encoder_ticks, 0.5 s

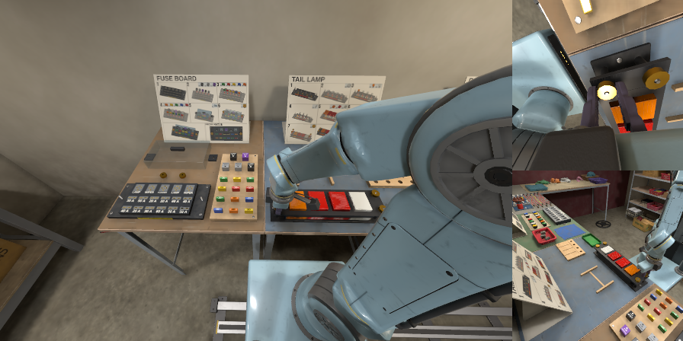R joints -45 1 -17 144 -10 41 -68, 291 120 72, -1 0 -100, 100 -10 -1, 24. Torso joints 430. Base. Camera 17 186 575, 66 1 -76, 2 -100 0
1541,2057,1850,3688,1936,2517,1269,24,430,0,0,2048

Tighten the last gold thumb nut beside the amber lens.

1460,2075,1775,3668,1949,2524,1913,14,430,0,0,2048
